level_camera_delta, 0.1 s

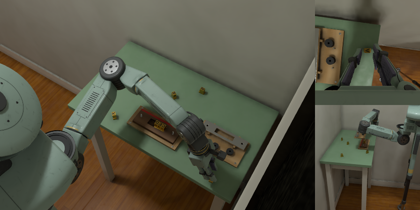R 171 1131 487, 34 92 -16, -44 0 -90, 30. Base. Camera 1195, -1 83 56, 100 2 0

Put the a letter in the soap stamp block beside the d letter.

R500509500 B500500500
